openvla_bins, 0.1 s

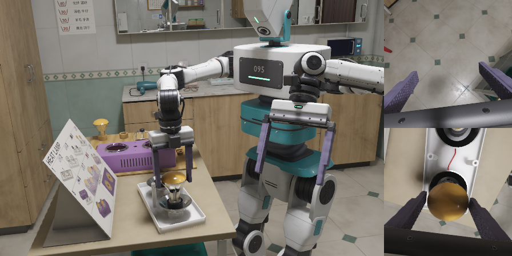R -57 164 1137, 4 95 30, 94 -14 31, 89. L 218 104 823, -23 96 -15, -85 -13 51, 128. Base. Camera 625, -4 -95 -30

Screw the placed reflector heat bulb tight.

128 128 128 127 108 123 177 128 128 128 128 128 128 255 128 128 128
